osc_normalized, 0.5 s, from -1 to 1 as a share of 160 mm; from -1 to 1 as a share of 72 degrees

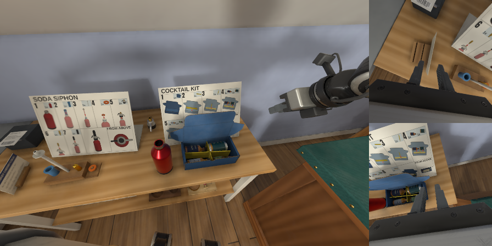R 463 -256 309, 55 15 -82, 26 -97 0, 21. L 206 731 170, 37 21 -91, 49 -87 0, 32. Base. Camera 120 9 566, 69 8 -72, 11 -99 0

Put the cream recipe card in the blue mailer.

[0.000, 0.000, 0.000, 0.000, 0.000, 0.000, 0.61, 0.036, 0.016, -0.076, 0.007, 0.000, 0.000, 0.42, 0.000, 0.000, 0.000]
